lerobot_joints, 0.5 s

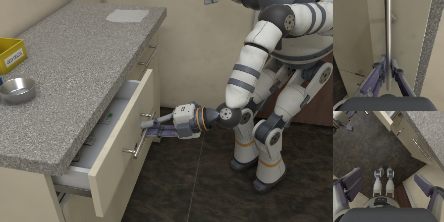R joints 163 17 88 78 -53 -107 66, 403 -56 311, 0 0 -100, 0 -100 0, 120. L joints 137 -3 -15 69 120 -59 -48, 689 115 36, 67 -66 -34, 24 -24 94, 11. Torso joints 286. Camera 1014 727 592, -44 -69 -58, -84 54 0
{"right_j1.pos": 163.0, "right_j2.pos": 16.9, "right_j3.pos": 88.1, "right_j4.pos": 78.2, "right_j5.pos": -52.7, "right_j6.pos": -106.8, "right_j7.pos": 66.3, "right_grip.pos": 100, "left_j1.pos": 136.6, "left_j2.pos": -2.8, "left_j3.pos": -14.6, "left_j4.pos": 68.5, "left_j5.pos": 120.5, "left_j6.pos": -58.9, "left_j7.pos": -48.4, "left_grip.pos": 9, "t1.pos": 286.1}

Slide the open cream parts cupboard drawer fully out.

{"right_j1.pos": 163.0, "right_j2.pos": 17.0, "right_j3.pos": 88.1, "right_j4.pos": 78.5, "right_j5.pos": -52.7, "right_j6.pos": -106.7, "right_j7.pos": 66.4, "right_grip.pos": 100, "left_j1.pos": 143.9, "left_j2.pos": 5.0, "left_j3.pos": -19.5, "left_j4.pos": 89.8, "left_j5.pos": 116.8, "left_j6.pos": -72.4, "left_j7.pos": -60.8, "left_grip.pos": 0, "t1.pos": 286.4}
